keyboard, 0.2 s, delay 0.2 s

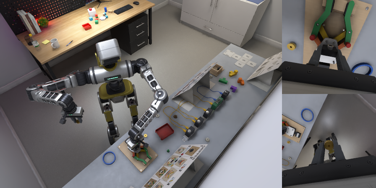R -431 956 573, 0 100 0, -100 0 3, 25. L -91 1239 516, -1 100 -1, -72 -1 -69, 39. Base. Camera 1303, -4 78 63, 100 5 0

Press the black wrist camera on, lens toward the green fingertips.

R> x25 L> f4 x10
